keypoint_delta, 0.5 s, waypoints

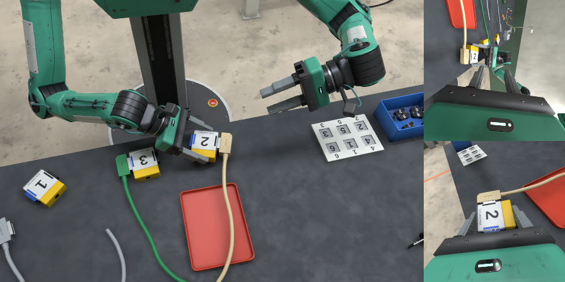R -15 810 501, 82 56 -10, -13 0 -99, 79. L 128 654 515, -92 35 -19, -38 -92 11, 46. Camera 846, 0 85 53, 100 0 0

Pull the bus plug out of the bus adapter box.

R477434501527442487530443507 L457517488496489508495500515
